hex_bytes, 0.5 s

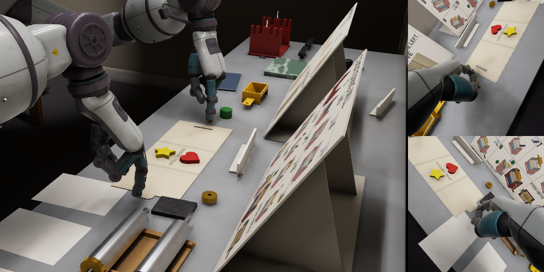R -172 444 766, -42 91 -2, 91 42 0, 0, tips 44 96 117, 40 136 149, 7 50 80. L 0 453 1218, -24 93 27, -61 -36 71, 0, tips 44 -96 117, 40 -136 149, 7 -49 80. Camera 1299, 2 42 91, 100 -4 0

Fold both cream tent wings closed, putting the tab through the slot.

858842863800800800FFF80080080080080080080080080084B7B5853809802802FFF800800800800800800800800800
